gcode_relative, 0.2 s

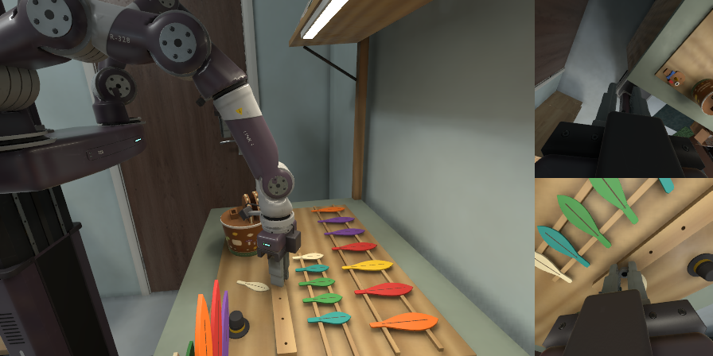R 498 -153 40, -1 0 -100, -51 -86 0, 16. L 345 414 290, 1 0 -100, 39 -92 0, 24. Base. Camera 474 -621 413, 2 96 -30, 100 -5 -6

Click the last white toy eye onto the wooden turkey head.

T1 G91 G1 X-1.4 Y2.2 Z17.2 A0.0 B0.1 C-0.5 S0.0
T2 G91 G1 X0.3 Y-0.2 Z0.0
